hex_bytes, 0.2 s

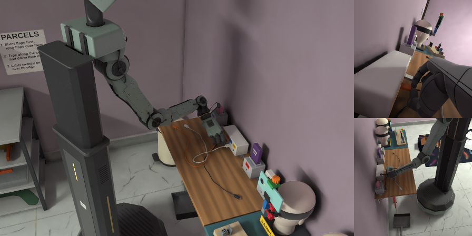R 275 1230 1394, 37 92 -14, 20 -23 -95, 0, tips 21 46 128, 27 64 131, 8 54 76, -13 50 68. Base. Camera 1244, 1 60 80, 100 -2 0

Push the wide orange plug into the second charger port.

8287FB806800800800FF38088397DC80A7CF7D58008008008008187EA800800800
